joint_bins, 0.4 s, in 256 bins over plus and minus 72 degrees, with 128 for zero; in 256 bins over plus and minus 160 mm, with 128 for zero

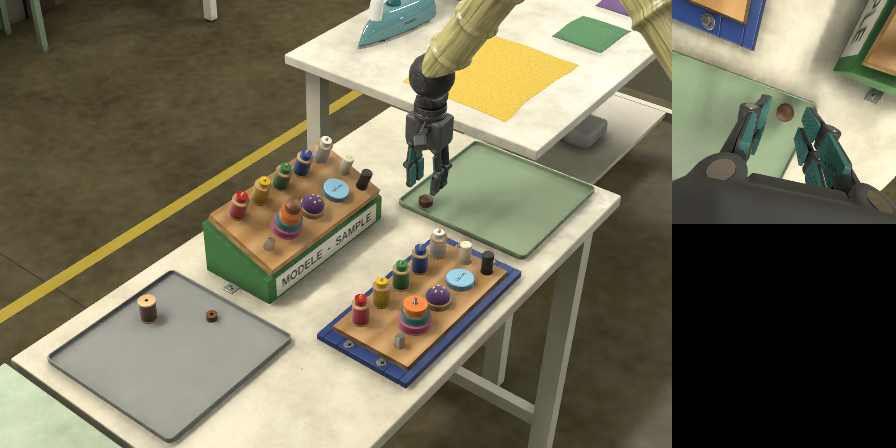R joints 144 28 -29 103 -5 -33 -97, 589 -653 78, -1 1 -100, 88 -48 -1, 42. Torso joints 657. Base. Camera 578 1019 1204, 9 -80 -60, -99 -11 0

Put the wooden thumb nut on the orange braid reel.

125 130 129 126 129 130 124 96 128 128 128 128
